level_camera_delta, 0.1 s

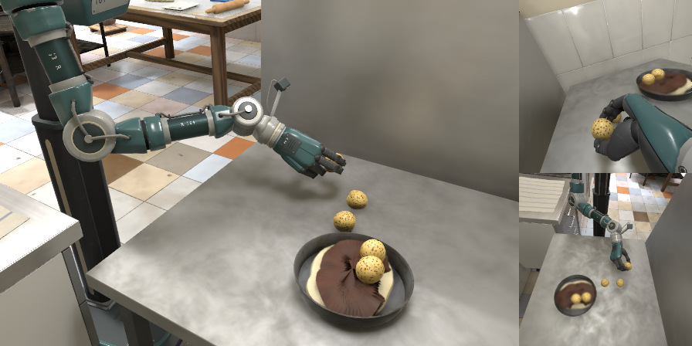R 166 498 842, 72 62 32, 47 -8 -88, 33, tips 15 22 125, 24 70 126, 6 70 125, -10 40 63, -21 40 57. Camera 573, 0 53 85, 100 0 0

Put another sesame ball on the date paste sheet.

R499499485500505501496t500502499i500499500m500498499r500500500l500500501
